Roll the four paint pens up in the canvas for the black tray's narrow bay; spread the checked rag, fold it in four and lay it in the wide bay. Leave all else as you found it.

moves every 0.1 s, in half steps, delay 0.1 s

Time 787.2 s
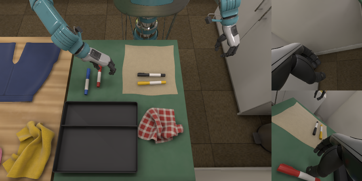C567 R462658342499600500598501481045t515517625i521577626m504577626e401607405 L602657367497600498441500580025t515473625i522434625m505433626e601633456

R470520500500472500500
R488510501500488500500
hold
hold
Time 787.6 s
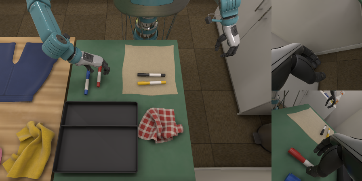C567 R456661342501600500600499498045t515517625i521577626m504577626e401607403 L602657367497600498441500580025t515473625i522434625m505433626e601633456

hold
R500508500499502502500t500506500i500495500m500495500
R500518500t500506499i500496499m500498499
R499530502500504500500t500503500m500498500
R499534502500506500500t500502500i500497500m500499500
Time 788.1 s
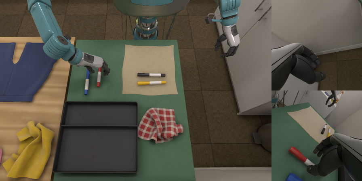C567 R456664342500600500600500497037t515521624i521573625m504574625e402607403 L602657367497600498441500580025t515473625i522434625m505433626e601633456

R499530502t501507499i500495500m500497500
R499522502t500501500i500501500m500499500
R499512502t500507499i500497499m500497499
R500504500t499497500i500502500m500499500
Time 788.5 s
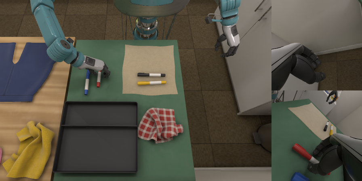C567 R456670343500600500600500494032t516525624i521571625m504572625e403609404 L602657367497600498441500580025t515473625i522434625m505433626e601633456

hold
Rt500500501i500499501m500498501
Rt500503500i500496500m500495500
hold
R500494500t500505500i500494500m500494500
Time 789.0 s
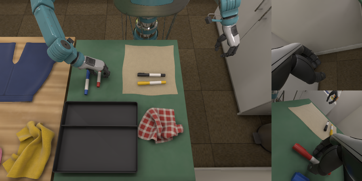C567 R456670343500600500600500494030t515524624i521570626m504570626e403609404 L602657367497600498441500580025t515473625i522434625m505433626e601633456

R500486500m500495500
R500472500t500503500i500496500m500495500
R500462500t500504500i500495500m500495500
R500458500t500504500i500495500m500495500
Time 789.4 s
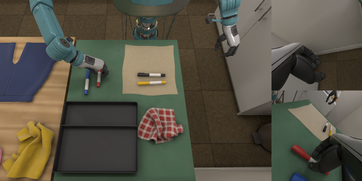C567 R456667343500600500600500494019t515529624i521564625m504563625e402608404 L602657367497600498441500580025t515473625i522434625m505433626e601633456

R500464500t500504500i500495500m500495500
R500480500t500504500i500494500m500495500
Rt500504500i500494500m500495500
Rt500504500i500494500m500495500
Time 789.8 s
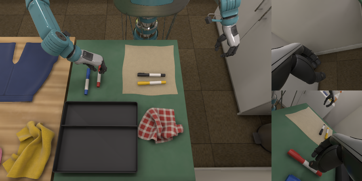C567 R456660343500600500600500494009t515533624i521558626m504557625e400606404 L602657367497600498441500580025t515473625i522434625m505433626e601633456

Rt500504500i500494500m500495500
Rt500499500i500504500m500505500
Rt500492500i500514501m500512500
Rt500486500i500518500m500516500
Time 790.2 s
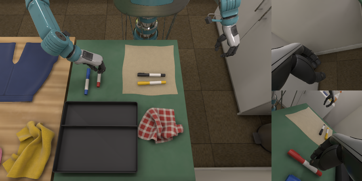C567 R456660343500600500600500494002t515537624i521553626m504555625e400606404 L602657367497600498441500580025t515473625i522434625m505433626e601633456

R500498500t500484500i500518500m500515500
Ri500511499m500512500
hold
hold
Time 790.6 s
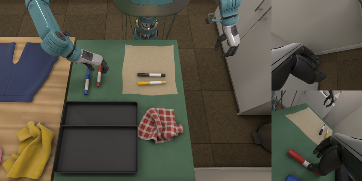C567 R456659343500600500600500494037t515521624i521573626m504572625e400606404 L602657367497600498441500580025t515473625i522434625m505433626e601633456

hold
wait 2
R500502500t500503500i500497500m500497500
R500510500t500505499m500498499
R500522500500498500500t500503500m500498500
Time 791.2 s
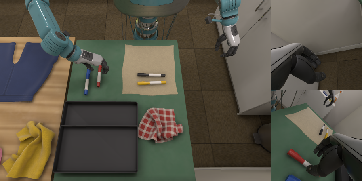C567 R456659343500600500600500494039t515520624i521574625m504574626e400606404 L602657367497600498441500580025t515473625i522434625m505433626e601633456

R501534498t500504499i500497499m500498499
R501540498500498500500t500509499i500494499m500497500
R502536501t500499500i501500500m500499500
R500526500i500502501
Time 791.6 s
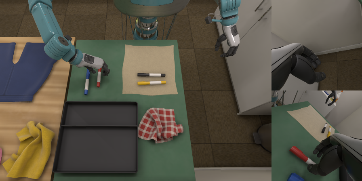C567 R456666343500600500600500496030t515525624i521569625m504571625e402608404 L602657367497600498441500580025t515473625i522434625m505433626e601633456

R500514500
R500504500
hold
Rt500502500i500496499m500498500
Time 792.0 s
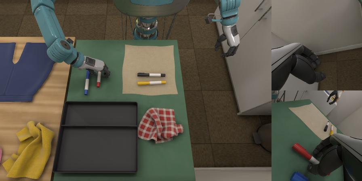C567 R456670343500600500600500496033t515523624i521571626m504571625e403610404 L602657367497600498441500580025t515473625i522434625m505433626e601633456

Rt500504500i500494499m500495500
hold
Rt500503500i500496500m500495500
Rt500503500i500497500m500495500
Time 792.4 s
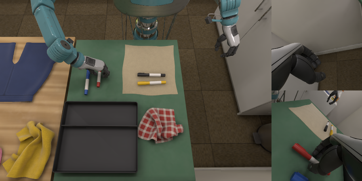C567 R456670343500600500600500496025t515526624i521566625m504567625e403610404 L602657367497600498441500580025t515473625i522434625m505433626e601633456

Ri500497500m500495500
Rt500503500i500496500m500495500
Rt500503500m500495500
Rt500503500i500497500m500495500
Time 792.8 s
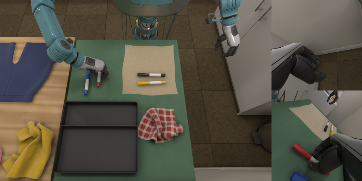C567 R456670343500600500600500496018t516529624i521562625m504561625e403610404 L602657367497600498441500580025t515473625i522434625m505433626e601633456

Rt500503500i500496500m500495500
Rt499501500m500498500
Rt499499500i500496500m500501500
Ri500496500
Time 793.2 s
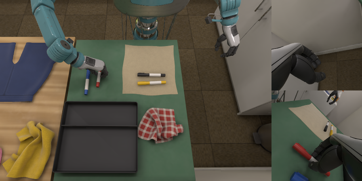C567 R456669343500600500600500496013t515530624i521558625m504557626e403610404 L602657367497600498441500580025t515473625i522434625m505433626e601633456

Rt500499500i500496500
R500500500t500505499i500499499m500498499
R500494500t501512497i500497498m500495498
R500486500t502517495i499494497m501494498
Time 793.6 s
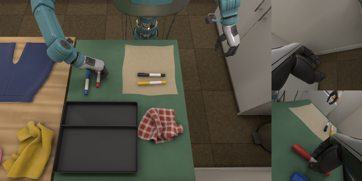C567 R456669343500600500600500496012t515530624i521556625m504558625e403610404 L602657367497600498441500580025t515473625i522434625m505433626e601633456

R500472500i499491497
R500462500t501514496m501495498
R500460500i500490496m500494497
R500464500
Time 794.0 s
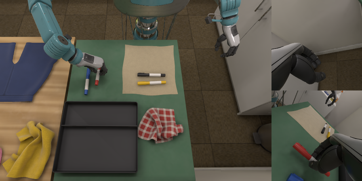C567 R456663343500600499600500496009t516532624i521556625m505557625e402608404 L602657367497600498441500580025t515473625i522434625m505433626e601633456

R500478500
R501492498
hold
hold
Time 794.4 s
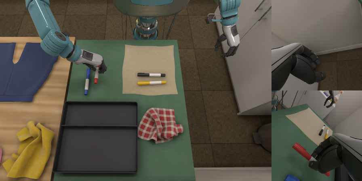C567 R456659342500600500600500496009t516532624i521556625m504556625e401606403 L602657367497600498441500580025t515473625i522434625m505433626e601633456

R519500503502512501500
R542500506502528501500
R567500510500544500500
R584498512498556499500
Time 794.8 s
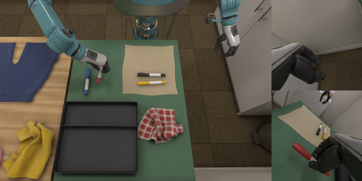C567 R462659343499600501598501482009t516532624i521556625m504556625e401607404 L602657367497600498441500580025t515473625i522434625m505433626e601633456

R592498514498560499500
R592496514500562500500e546556511
R593496512500562500500e568570508
R594496510498564499500
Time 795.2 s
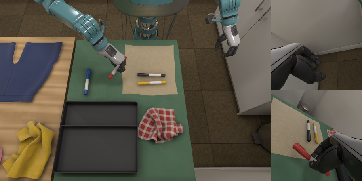C567 R482659346499600501581501441009t516532624i521556625m504556625e407615407 L602657367497600498441500580025t515473625i522434625m505433626e601633456

R593498512498564499500
R591498511500564500500
R591500511500564500500
R591506511499564502500
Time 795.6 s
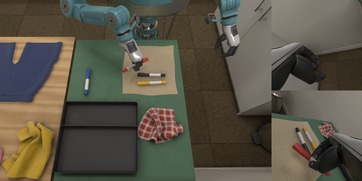C567 R502658349500600501545500411009t516532624i521556625m504556625e429631408 L602657367497600498441500580025t515473625i522434625m505433626e601633456

R582522511499562502500
R570536509499558502500
R542540506499536502500
R514540498
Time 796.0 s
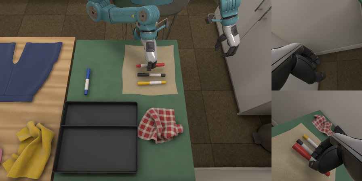C567 R518663351500600500503500400009t516532624i521556624m504556625e456638412 L602657367497600498441500580025t515473625i522434625m505433626e601633456

R500534487500502500500
R498524478
R500510478
R501504480t501511497i499494498m500497499
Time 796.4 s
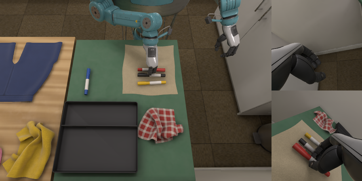C567 R519669348500600500500500400008t516532624i521555624m504555624e459638413 L602657367497600498441500580025t515473625i522434625m505433626e601633456

R499506488t500504499i500498499m500499500
Rt500499500i500501500m500501500
R497504501i500501500m500502500
Rt500499500i500502500m500504500
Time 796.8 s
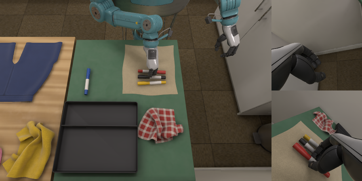C567 R519669346500600499500499400011t516530624i521557625m504556624e460637411 L602657367497600498441500580025t515473625i522434625m505433626e601633456

Rt500498500i500503500m500504501
Rt500495500i500507500m500509501
Rt499496500i500508500m500512501
Rt499499500i500506501m500512501
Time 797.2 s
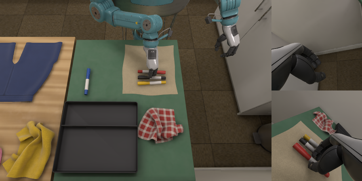C567 R519669346500600500500500400019t516527624i521561625m504560624e460637411 L602657367497600498441500580025t515473625i522434625m505433626e601633456

Ri500504501m500509501
Rt500501500m500506501
hold
Rm500502501
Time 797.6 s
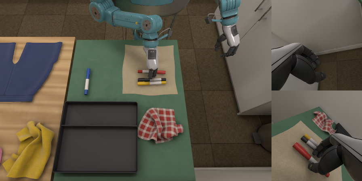C567 R519669346500600500500500400027t515527624i521566626m504571625e460637411 L602657367497600498441500580025t515473625i522434625m505433626e601633456

R498496499m500500501
R500488500m500499501
R500472500m500497500e500496487
R494460499500496500500t500496500i500504500m500500499
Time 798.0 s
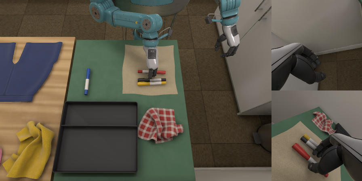C567 R519667346500600500500500400027t515527624i521567626m504571626e460637411 L602657367497600498441500580025t515473625i522434625m505433626e601633456

R465456493500476500500t500490500i500510500m500506499
R437460487500456500500t500490500i500510500m500508500
R415474485500446500500m500506500
R405488482500444500500
